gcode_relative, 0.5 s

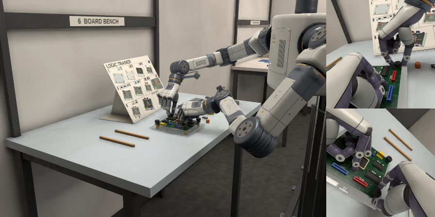R 501 -245 39, 0 0 -100, 55 83 0, 9, tips 15 30 124, 15 64 126, 7 45 70, -10 41 62, -22 41 56. L 450 -179 30, 31 -51 -80, -92 5 -39, 0, tips 21 -44 81, 17 -51 125, 6 -44 74, -10 -40 66, -22 -39 59. Base. Camera 573 1092 433, -3 -96 -27, -100 3 0

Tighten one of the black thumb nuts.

T1 G91 G1 X0.0 Y0.0 Z0.0 A0.0 B0.0 C0.0 S1.3
T1 M100 (thumb) -15.7 8.7 0.1
T1 M100 (index) 15.6 -8.1 0.2
